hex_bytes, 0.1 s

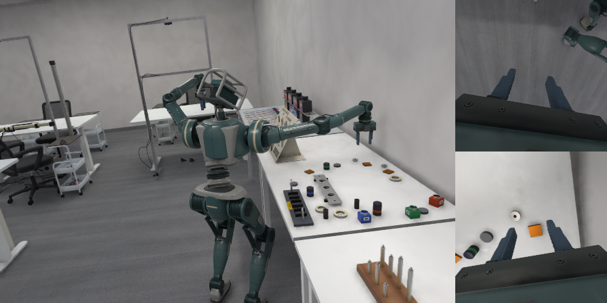R 717 632 1787, -1 100 1, 100 1 -7, 56. L -221 430 2304, 0 100 -1, -11 -1 -99, 56. Base. Camera 747, -3 32 95, 99 11 0

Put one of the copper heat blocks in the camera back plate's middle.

7548028A38008008007DA8008008008008008007E2800800800
